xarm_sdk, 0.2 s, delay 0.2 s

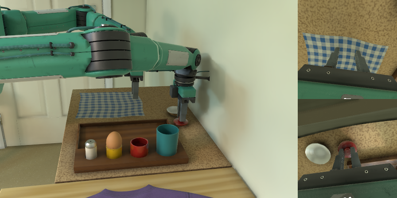R 732 -20 30, 0 0 -100, 1 -100 0, 17. L 594 179 42, -2 0 -100, -3 -100 0, 41. Base. Camera 456 -858 462, 17 90 -39, 98 -17 3
right.set_servo_cartesian([732.2, -20.3, 29.8, 179.9, 0.1, 0.7])
right.set_gripper_position(131)
left.set_servo_cartesian([593.6, 178.9, 41.5, 179.9, 1.0, -1.6])
left.set_gripper_position(316)
base.move(0.0, 0.0, 0.0)

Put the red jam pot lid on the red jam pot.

right.set_servo_cartesian([732.0, -21.2, 37.7, 179.9, 0.1, 0.7])
right.set_gripper_position(63)
